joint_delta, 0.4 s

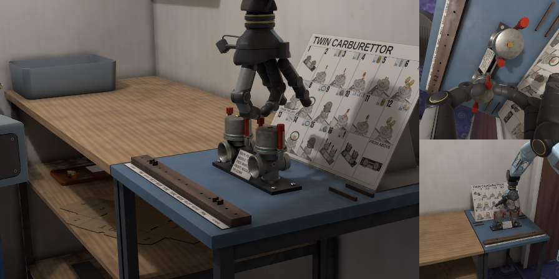R joints -33 45 -39 97 35 51 -33, 754 77 936, 0 0 -100, 98 22 0, 12, tips 0 -19 158, 30 122 159, 0 16 160, -30 125 157. Torso joints 510. Base. Camera -172 -953 1232, 59 77 -24, 79 -62 -3

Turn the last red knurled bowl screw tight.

R519491529501475488408501t500500500i500504496m500500500r500500500 B500500500
